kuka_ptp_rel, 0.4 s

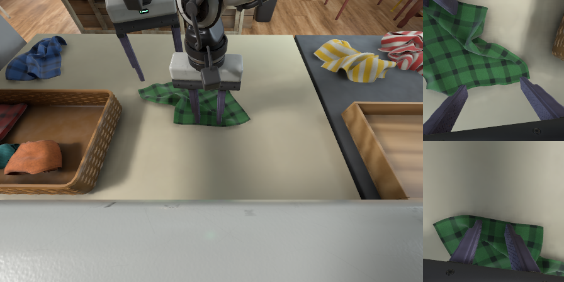R joints 127 2 -126 95 -51 60 73, 411 8 794, 0 0 -100, 6 100 0, 44. L joints 103 25 -96 75 101 -92 -111, 542 140 837, 0 0 -100, -34 94 0, 100. Torso joints 194. Base. Head 0 60. Camera 136 0 1146, 50 0 -87, 0 -100 0

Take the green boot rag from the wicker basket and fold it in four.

L: PTP_REL {A1 -1.44, A2 -2.70, A3 -0.20, A4 -2.19, A5 -0.77, A6 1.13, A7 2.28}
L: GRIP(60.4)
